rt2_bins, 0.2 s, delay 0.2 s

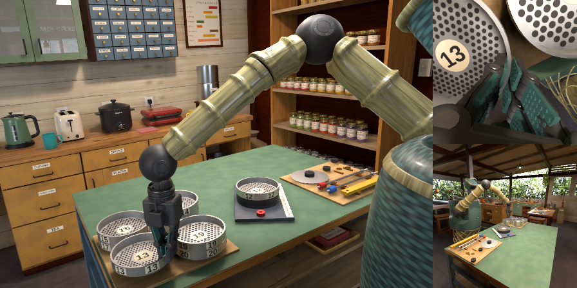R 525 350 65, 0 0 -100, -71 -71 0, 6. Camera -139 583 529, 83 -49 -27, -52 -85 -6

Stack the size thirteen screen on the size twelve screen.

0 136 102 142 128 128 128 254
